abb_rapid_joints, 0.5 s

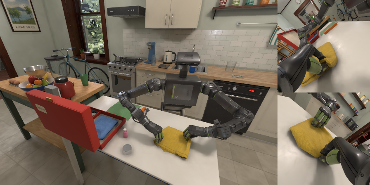R joints 58 61 -59 104 110 -51 -43, 470 -172 819, 11 28 -95, 32 90 30, 0, tips 15 37 125, 22 51 126, 4 51 127, -13 47 122, -28 50 109. L joints 70 35 -72 89 126 -66 -67, 427 15 828, -12 -35 -93, 30 88 -37, 2, tips 15 -35 124, 21 -52 126, 6 -52 126, -13 -45 120, -28 -49 109. Torso joints 273. Base. Camera 1088 -211 1469, -88 -14 -45, -17 99 1
T_ROB_R: MoveAbsJ [58.1,61.2,-59.2,104.1,109.6,-50.9,-43.2], vmax, fine, tool0;
T_ROB_R: g_MoveTo 0.0;
T_ROB_R: Set_thumb [15.4,37.2,125.3];
T_ROB_R: Set_index [22.0,51.5,126.0];
T_ROB_R: Set_middle [3.9,51.5,126.9];
T_ROB_R: Set_ring [-12.9,47.5,122.1];
T_ROB_R: Set_little [-27.9,49.8,109.2];
T_ROB_L: MoveAbsJ [70.3,35.2,-72.0,89.4,126.2,-66.5,-67.2], vmax, fine, tool0;
T_ROB_L: g_MoveTo 2.4;
T_ROB_L: Set_thumb [15.0,-34.6,123.7];
T_ROB_L: Set_index [21.4,-51.9,126.1];
T_ROB_L: Set_middle [6.3,-52.1,126.4];
T_ROB_L: Set_ring [-12.6,-44.7,120.3];
T_ROB_L: Set_little [-27.8,-49.0,109.2];
Set_torso [273.5];
Set_base [0.0,0.0,0.0];

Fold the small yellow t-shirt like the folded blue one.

T_ROB_R: MoveAbsJ [57.5,61.3,-59.3,104.0,109.7,-50.6,-43.7], vmax, fine, tool0;
T_ROB_R: Set_thumb [21.3,83.7,97.1];
T_ROB_R: Set_index [18.2,23.5,111.2];
T_ROB_R: Set_middle [5.1,36.4,118.2];
T_ROB_R: Set_ring [-12.8,46.9,122.0];
T_ROB_R: Set_little [-27.6,49.5,109.1];
T_ROB_L: g_MoveTo 0.0;
T_ROB_L: Set_thumb [20.8,-77.1,99.2];
T_ROB_L: Set_index [17.8,-23.7,110.5];
T_ROB_L: Set_middle [4.6,-37.8,117.9];
T_ROB_L: Set_ring [-11.5,-41.2,118.4];
T_ROB_L: Set_little [-27.6,-49.7,109.2];
Set_base [0.0,-0.1,0.0];
